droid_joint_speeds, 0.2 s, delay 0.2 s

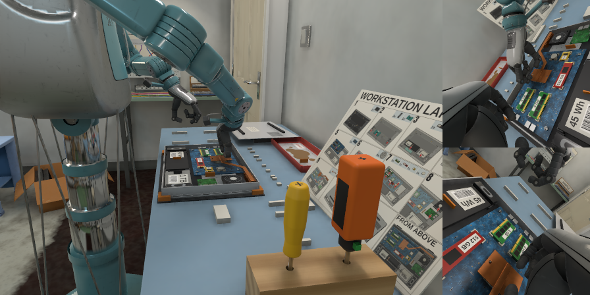R joints 58 17 -98 63 104 -35 -64, 427 -15 35, 3 1 -100, -3 100 1, 15, tips 17 25 106, 17 68 107, 6 44 74. L joints 16 45 -60 127 8 -64 46, 316 131 109, -1 0 -100, -90 44 1, 17, tips 17 -24 106, 17 -69 108, 6 -43 75. Torso joints 465. Base. Camera 261 -908 348, 16 94 -30, 99 -17 0

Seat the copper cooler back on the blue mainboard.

[0.07, 0.01, -0.18, 0.05, 0.14, 0.12, 0.00, 0.87, 0.000, 0.000, 0.000, 0.000, -0.008, -0.005, 0.000, 0.000, 0.000, 0.00, 0.00, 0.00, -0.01, -0.01, 0.01, 0.00, 0.82, 0.000, 0.000, 0.000, 0.000, 0.000, 0.000, 0.000, 0.000, 0.000, 0.004, 0.000, 0.000, 0.00]
